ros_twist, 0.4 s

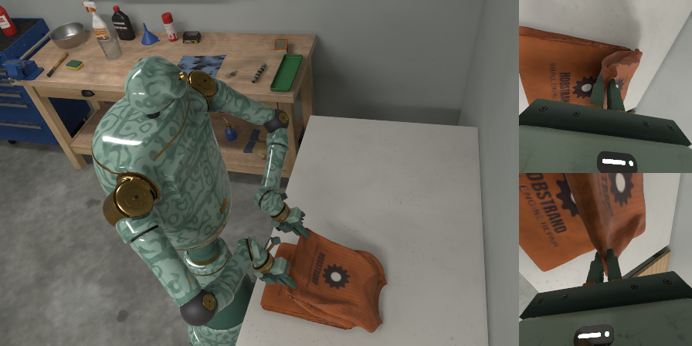R 369 -115 178, 55 1 -84, 84 -1 55, 8. L 373 87 179, 55 0 -83, 83 -1 55, 8. Base. Camera 658 -817 1486, -29 64 -71, 95 27 -14

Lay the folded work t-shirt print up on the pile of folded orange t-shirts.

right_twist: {linear: {x: -0.078, y: 0.000, z: -0.068}, angular: {x: 0.00, y: -0.10, z: -0.01}}
right_gripper: {position: 0.004}
left_twist: {linear: {x: -0.079, y: 0.000, z: -0.068}, angular: {x: -0.01, y: -0.10, z: 0.00}}
left_gripper: {position: 0.007}
cmd_vel: {linear: {x: 0.000, y: 0.000}, angular: {z: 0.000}}
